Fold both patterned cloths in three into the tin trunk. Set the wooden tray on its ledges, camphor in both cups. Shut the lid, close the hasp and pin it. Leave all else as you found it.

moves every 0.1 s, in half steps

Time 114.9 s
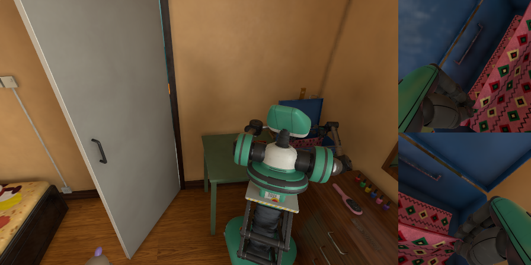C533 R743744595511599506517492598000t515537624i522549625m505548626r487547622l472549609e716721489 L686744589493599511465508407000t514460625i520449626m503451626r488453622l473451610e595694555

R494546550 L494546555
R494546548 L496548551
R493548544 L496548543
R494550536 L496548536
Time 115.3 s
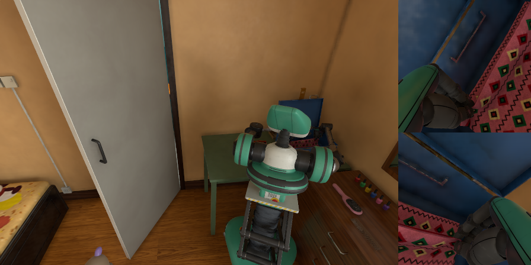C533 R742754605511599506518492598000t515537624i522549625m505548626r487547622l472549609e710720498 L685754599493599511465508407000t514460625i520449626m503451626r488453622l473451610e595699554

R494548527 L496548528
R496548522 L496546522e507532490
R498538514 L498538514e505530489
R500526506 L498528506e504520493
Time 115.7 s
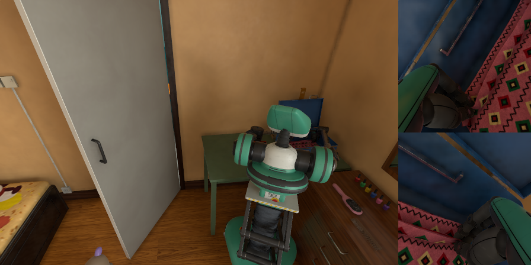C533 R742764610511599506518492598000t515537624i522549625m505548626r487547622l472549609e705718504 L684764604493599511465508407000t514460625i520449626m503451626r488453622l473451610e597705552

R499514502 L500514500e502508499
hold
R501506498
hold
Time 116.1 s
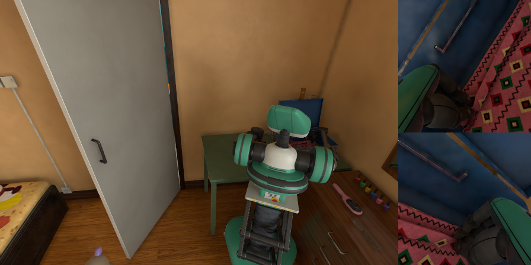C533 R741765610511599507518491598000t515537624i522549625m505548626r487547622l472549609e704719504 L684766604493599511465508407000t514460625i520449626m503451626r488453622l473451610e597706551

hold
hold
hold
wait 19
R499498502 L499500504
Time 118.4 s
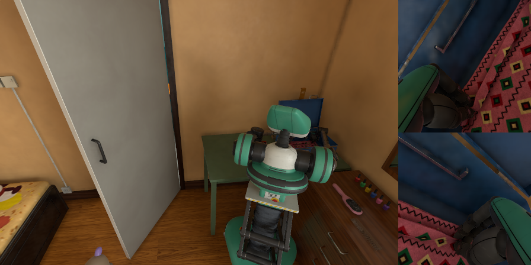C533 R742766610511599507518491598000t515537624i522549625m505548626r487547622l472549609e705719504 L684766604493599511465508407000t514460625i520449626m503451626r488453622l473451610e597706551

R499496504t502518493i498493497m500497497r500503500l499504500 L498498506t503481492i500509497m502503498r499496501l498496501
R498496508t501503498i499507500m499510500r499511501l498513501 L498498508t502502498i501492501m500487500r499482502l497485502
R497494510t500489500i500518501m499520500r499520500l499519501 L499494510t501521500i500477501m500471502r499473500l499472500
R498486508t500484501i500520500m500517500r500523501l501518500 L500486508t501526500i499474500m501477500r500475499l501475499
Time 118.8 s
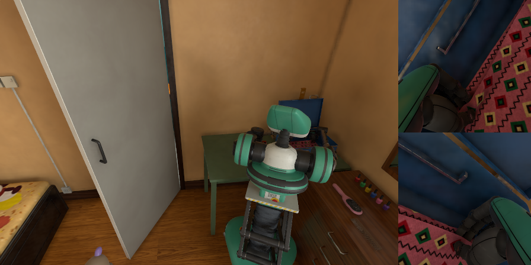C533 R741765612511599507517491598015t516533623i522562626m504562626r487563622l471564610e703717506 L684765606493599511465508407022t515471625i521436628m503431628r486431623l470430611e598706551

R501474504t499485502m500514500r501513499l501511499 L499474504t500522500i500480498m501486498r501486498l502484498
R501458498r501505499l501507499 L499456498t500510499i500490498m501494498r501493499l502493499
R500440492t500498500 L501440490l501497499
R502418480 L502418480
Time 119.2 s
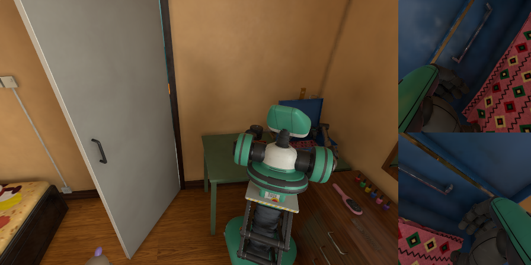C533 R741755611512599507517491598035t515522625i521572625m504572626r488572622l472574609e705716505 L684755605494599511465508407050t515486624i521421625m504421625r487421622l473419609e596702553

R503404470 L503404470
R499398466 L499396468e486450513
R488406469498500501500 L490398470497500497500e477450516
R464428481 L464406481495500488500e444462529
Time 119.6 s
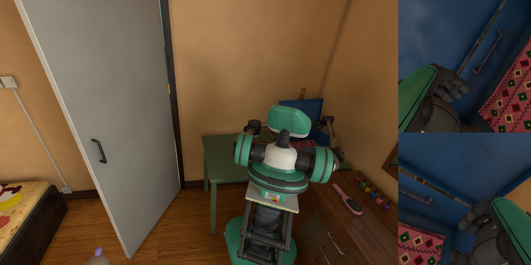C533 R740735604512599507518491598035t515522624i521572625m504572626r488572622l472574609e711714500 L683734599496599511465509407050t515486624i521421625m504421625r487420622l473418609e593693556

R440450493499498502500 L436416492491498481500e410478538
R418468501 L415422500489498474500e384488539
R412476503499498504500 L408426502488500471500e376496531
R411480505 L403428503488500471500e375500520
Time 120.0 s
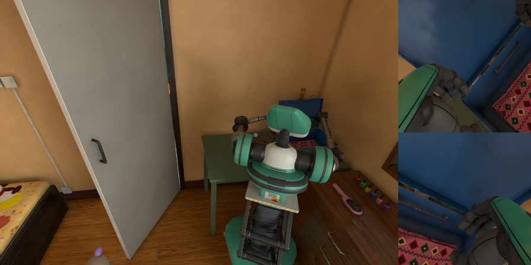C533 R724728605510599507517492598035t515522624i521572625m504572626r488572622l472574609e710716500 L666718598514599504467509406050t515486624i521421625m504421625r487420622l473418609e571690563

R411484505501500504500 L403434503486498471500e379504508
R405494506501498504500e485510510 L399442504486498469500
R401502504 L394448505487500467500
R398508506499498502500 L391452504485500466500
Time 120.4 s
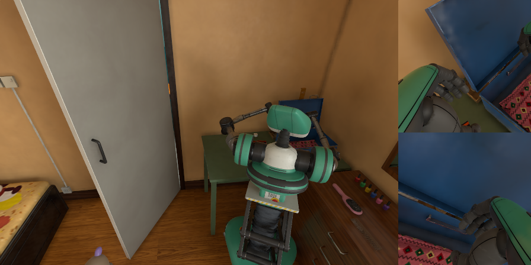C533 R707727606508599507516491598035t515522624i521572625m504572626r488572622l472574609e707718503 L649707599534594498470508405050t515486624i521421625m504421625r487420622l473418609e545692563

R396512505499498504500 L389454503485498466500
R397512503501498504500 L388456505485498466500
R397512503 L390456505485500464500e386506442
R397512503501498502500 L391456504485500464500e389500430
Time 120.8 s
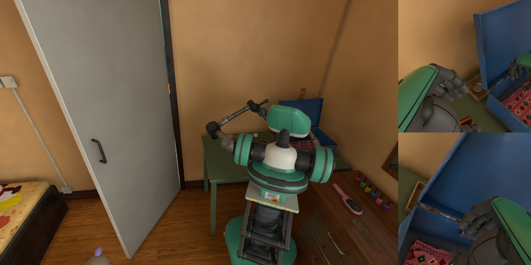C533 R682730607506600508515491598035t515522624i521572625m504572626r488572622l472574609e700721506 L624696599558581488472506404050t515486624i521421625m504421625r487420622l473418609e520695554

R396512505 L389456503485498464500e398496422
R398514506499498502500 L389458503485498464500e409490417
R399520504499498504500 L391464504485500464500e417484411
R399528504501498504500 L391474504487500465500
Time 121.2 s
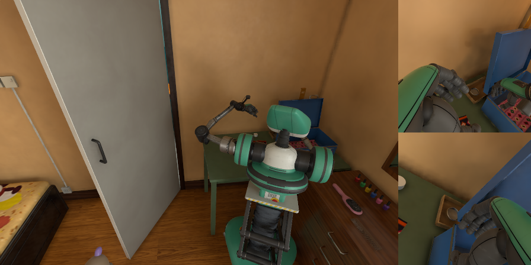C533 R661734608504600507514492599035t515522624i521572625m504572626r488572622l472574609e691723511 L603688599576563482474503403050t515486624i521421625m504421625r487420622l473418609e501693537

R399540504 L391484504487500465500
R398546506501498502500 L393492504487498465500
R403546505501498502500 L396494505487498467500
R420538504501498502500e462506508 L413496504489498472500
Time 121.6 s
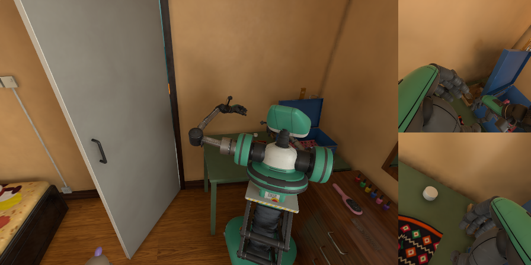C533 R643743610502600508513492599035t515522624i521572625m504572626r488572622l472574609e679726513 L584685599587544479476501403050t515486624i521421625m504421625r487420622l473418609e490686518

R441528502e479496508 L437496502492500479500
R470514502e493494504 L468498501
L490498499
R500500500499500502500 L501500498498500499500
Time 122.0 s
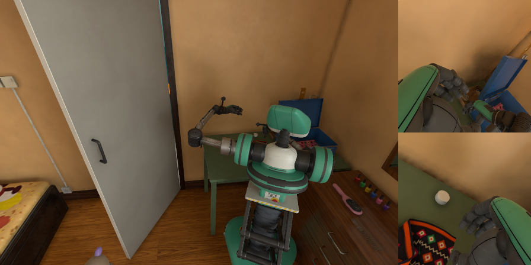C533 R635746610502600508513491599035t515522624i521572625m504572626r488572622l472574609e677726514 L575684600591535477476500403050t515486624i521421625m504421625r487420622l473418609e488684513

R501500498
L500500500500500500500
R500500500
R502512507498500499500e503492503
R506526516496502501500e505480510
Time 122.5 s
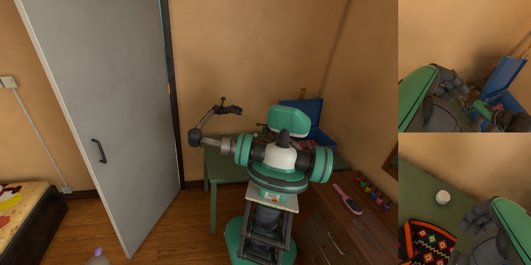C533 R634747611501600508513492599035t515522624i521572625m504572626r488572622l472574609e677725515 L575685600591534477476500403050t515486624i521421625m504421625r487420622l473418609e488684513

R510544530493504502500e500470515
R514558537491504502500e490464520
R513562535491504502500e486466519
R509556528e487474515
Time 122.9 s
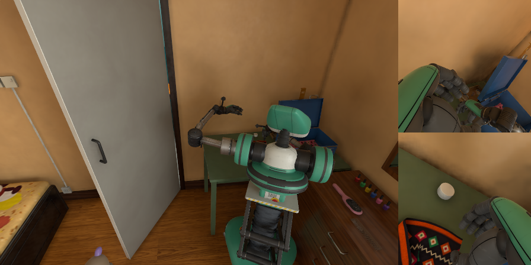C533 R636757616501600502515498599035t515522624i521572625m504572626r488572622l472574609e675718518 L575685600591534477476500403050t515486624i521421625m504421625r487420622l473418609e488684513

R506540516498502501500e491484508
R502524507e495492503
Re500498500
hold
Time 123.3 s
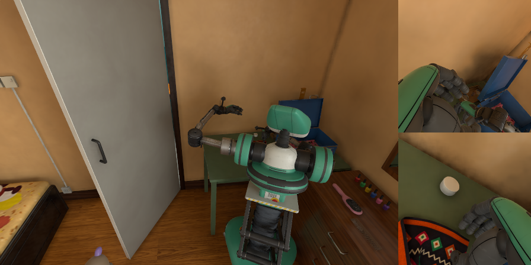C533 R637765619500600500516500599035t515522624i521572625m504572626r488572622l472574609e674716519 L575685600591534477476500403050t515486624i521421625m504421625r487420622l473418609e488684513

R500500500
hold
hold
R502506501
R501512502498500499500
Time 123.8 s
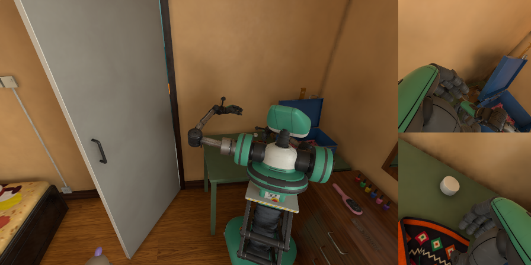C533 R637765619500600500516500599035t515522624i521572625m504572626r488572622l472574609e674716519 L575685600591534477476500403050t515486624i521421625m504421625r487420622l473418609e488684513

R501514502
R500512500498500501500
R501510498
R500510500
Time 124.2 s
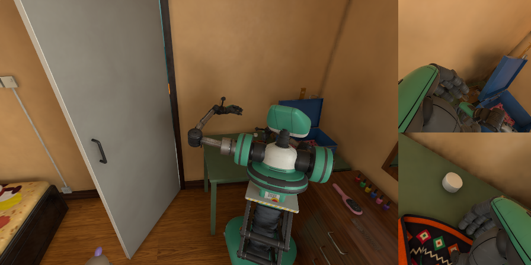C533 R637768619499600498516502599035t515522624i521572625m504572626r488572622l472574609e672717519 L575685600591534477476500403050t515486624i521421625m504421625r487420622l473418609e488684513

R500510500
R500510500
R501510498
R501512498
hold
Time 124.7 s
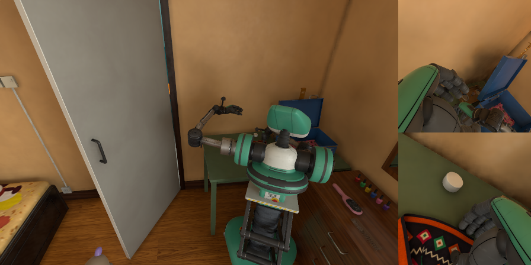C533 R637769620499600499516501599035t515522624i521572625m504572625r488572622l472574609e672717519 L575685599591534477476500403050t515486624i521421625m504421625r487420622l473418609e488684513

Rt500499500
R500510500
Ri499500500
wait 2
Rt501504500i500496500m500495500r500495500l500495500
hold
R501510498498502499500t501505500i501495500m500495500r500495500l500495500
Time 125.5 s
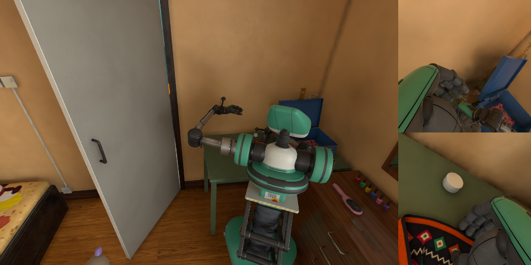C533 R637769620499600499516501599033t514523624i520571625m504569625r488569622l472571609e672717520 L575684599591534477476500403050t515486624i521421625m504421625r487420622l473418609e488684513

Rt500504500m500495500r500495500l500495500
Rt500504500i500494500m500495500r500495500l500495500
Rt500504500m500495500r500495500l500495500
Rt500504500i500494500m500495500r500495500l500495500
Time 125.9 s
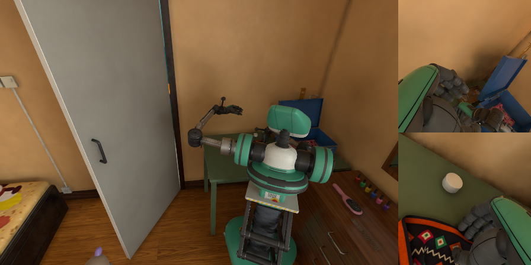C533 R637769620499600499517501599024t515527624i521569626m504563625r488563622l472565609e671717520 L575684599591534477476500403050t515486624i521421625m504421625r487420622l473418609e488684513

Rt500504500i500493499m500495500r500495500l500495500
Rt500504500i500492499m500495500r500495500l500495500
R501512496t500504500i500492499m500495500r500495500l500495500
Rt500505500i500493500m500495500r500495500l500494500
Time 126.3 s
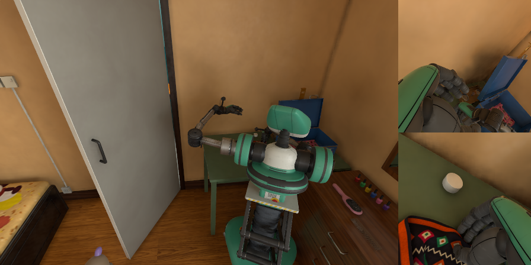C533 R637769620499600499517501599014t515531624i521564626m504556626r488557622l472559609e671717520 L575684599591534477476500403050t515486624i521421625m504421625r487420622l473418609e488684513

Ri500494500m500494500r500495500l500494500
Rt501505500i500494500m500494500r500495500l500494500
Rt500505500i500493500m500494500r500494500l500495500
Rt500505500i500492499
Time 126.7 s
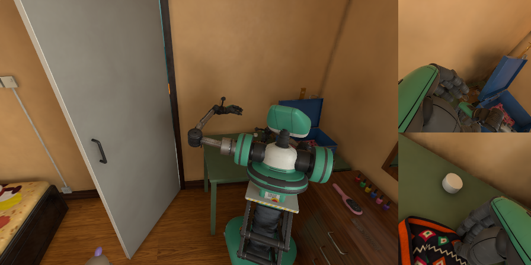C533 R637769620499600499517501599002t515537625i521558627m504549626r488549622l472550610e671717520 L575685600591534477476500403050t515486624i521421625m504421625r487420622l473418609e488684513

Rt500506499i500490498
Rt500508500i500490498
Rt500503500
R503512497t501512496i499493498m501495498
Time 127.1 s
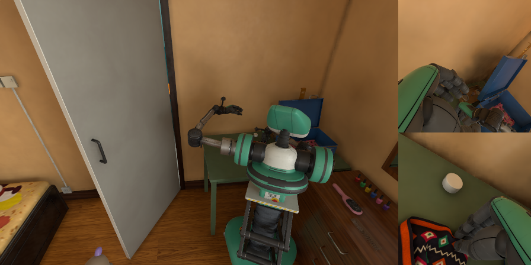C533 R637768620499600499517501599000t515538626i522552626m504549627r488547622l472549610e671717520 L575684599591534477476500403050t515486624i521421625m504421625r487420622l473418609e488684513

R502512499498500499500t502521492i498488496m501493496
Rt503528488i498485494m501491495
hold
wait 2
R503502497
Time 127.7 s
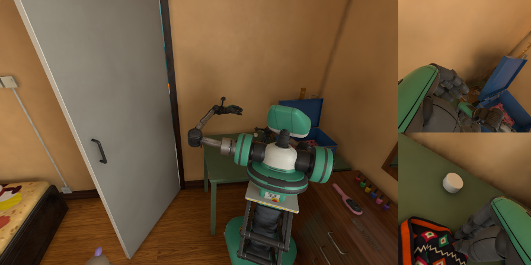C533 R637769620500600498517502599000t515539625i522552626m504549626r488547622l472549610e671717520 L575684599591534477476500403050t515486624i521421625m504421625r487420622l473418609e488684513

R503490497e510490503
R502468499e517472507
R500444500e522456511
R499428496502500499500e528446510
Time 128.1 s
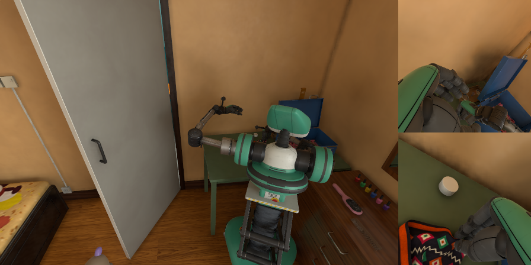C533 R637763620500600498517502599000t515539625i522552626m504549627r488547622l472549609e674712521 L575685600591534477476500403050t515486624i521421625m504421625r487420622l473418609e488684513

R498418493504500499500e529450506
R495408490507500498500e527458502
R492406485509500498500e525464499
R490402485511502499500e523464498
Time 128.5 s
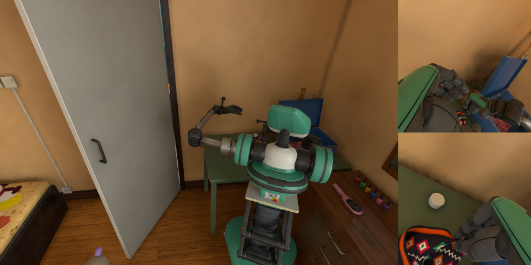C533 R636747618501600503517497599000t515539625i522552626m504549627r488547622l472549609e680703521 L575684600591534477476500403050t515486624i521421625m504421625r487420622l473418609e488684513

R490400485511502499500e519462499
R490400485509500496500
R490400485511500497500
R490400485511500497500
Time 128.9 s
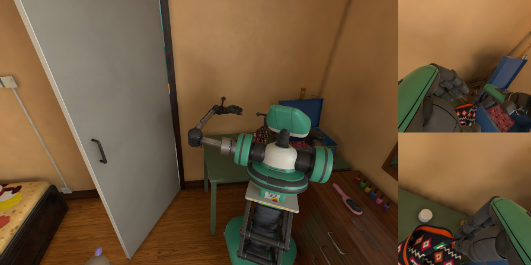C533 R634726615503599511517489598000t515539625i522551626m504549627r488547622l472549609e684695521 L575685600591534477476500403050t515486624i521421625m504421625r487420622l473418609e488684513

R492400483511502497500
R490400485511502497500e500452500
R490400485511502499500e499450498
R489402482513500498500
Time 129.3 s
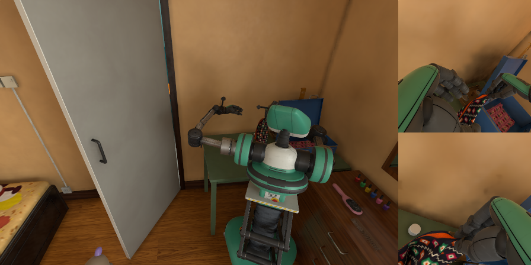C533 R632702612505598520519479596000t515539625i522551626m504549626r488547622l472549609e684686521 L575685600591534477476500403050t515486624i521421625m504421625r487420622l473418609e488684513

R486402477516500496500
R483404472518502495500
R480404469522502496500
R478406467524502495500e503460490
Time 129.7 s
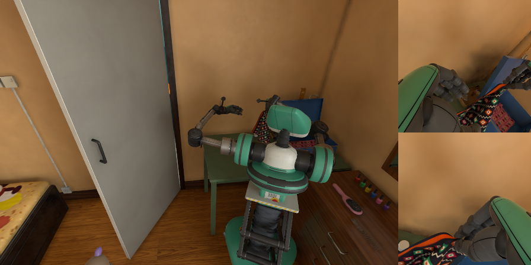C533 R629682607507594533518466592000t515539625i522551626m504549626r488547622l472549609e684678520 L575685600591534477476500403050t515486624i521421625m504421625r487420622l473418609e488684513

R481408465524502495500e501458490
R479408465524502495500e497456489
R479406465526502495500
R477408464527502493500
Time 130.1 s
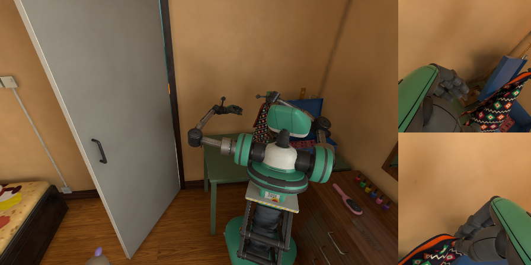C533 R625662600512586550518449584000t515539625i522551626m504549626r488547622l472549609e683669518 L575684600591534477476500403050t515486624i521421625m504421625r487420622l473418609e488684513

R478408467526502495500 L502500501
R478408467524502495500
R478408467524502495500e482452484
R478412467524502495500
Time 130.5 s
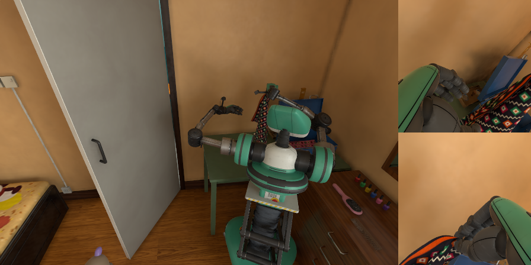C533 R621645595515576563517436574000t515539625i522551626m504549626r488547622l472549609e680660515 L576685600591534477476500403050t515486624i521421625m504421625r487420622l473418609e488684513

R482420470523502494500
R486438477518500497500
R492458485513500498500
R496480493
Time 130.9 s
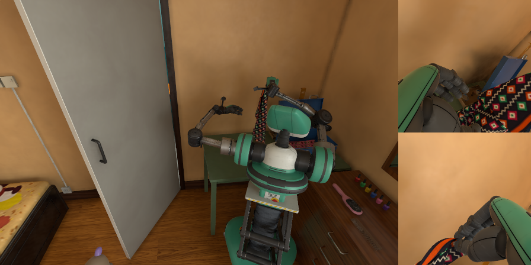C533 R618629589518565573516424564000t515539625i522551626m504549626r488547622l472549609e677655513 L576685600591534477476500403050t515486624i521421625m504421625r487420622l473418609e488684513

hold
hold
hold
hold
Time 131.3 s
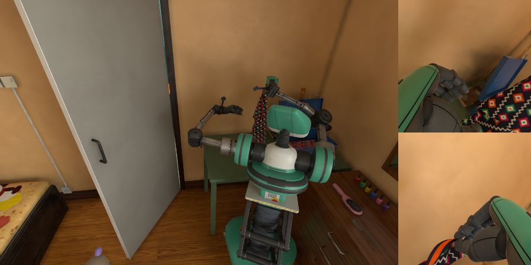C533 R617628589519565574515424563000t515539625i522551626m504549626r488547622l472549609e677654513 L576685600591534477476500403050t515486624i521421625m504421625r487420622l473418609e488684513

hold
R502502501
hold
hold
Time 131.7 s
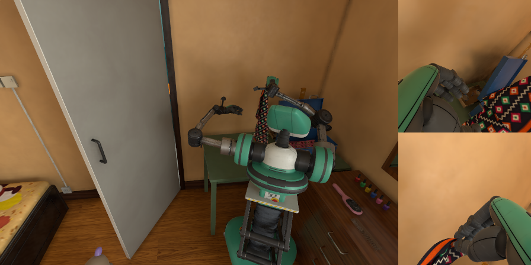C533 R617629589519565574515424563000t515539625i522551626m504549626r488547622l472549609e677654513 L576685600591534477476500403050t515486624i521421625m504421625r487420622l473418609e488684513

hold
hold
hold
hold
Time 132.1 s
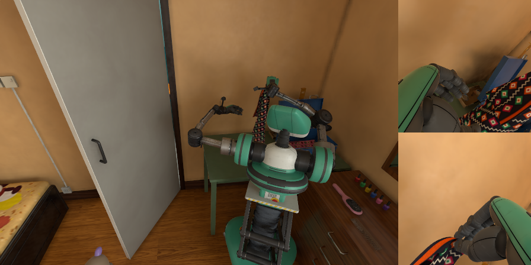C533 R618629589519565574515424563000t515539625i522551626m504549626r488547622l472549609e677654513 L576685600591534477476500403050t515486624i521421625m504421625r487420622l473418609e488684513

hold
hold
hold
hold
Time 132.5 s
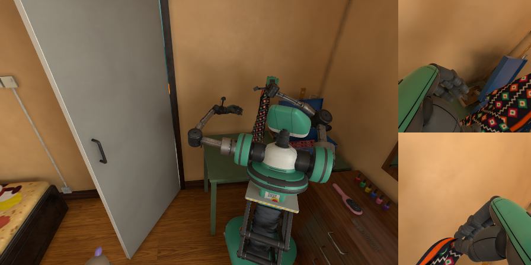C533 R618629589519565574515424563000t515539625i522551626m504549626r488547622l472549609e677654513 L576685600591534477476500403050t515486624i521421625m504421625r487420622l473418609e488684513

hold
hold
hold
hold
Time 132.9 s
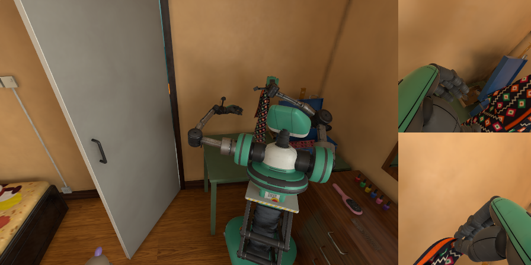C533 R617629589519565574515424563000t515539625i522551626m504549626r488547622l472549609e677654513 L576685600591534477476500403050t515486624i521421625m504421625r487420622l473418609e488684513

hold
hold
hold
hold
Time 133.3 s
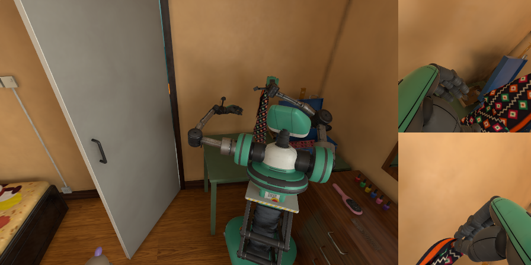C533 R617629589519565574515424563000t515539625i522551626m504549626r488547622l472549609e677654513 L576685600591534477476500403050t515486624i521421625m504421625r487420622l473418609e488684513

hold
hold
hold
hold
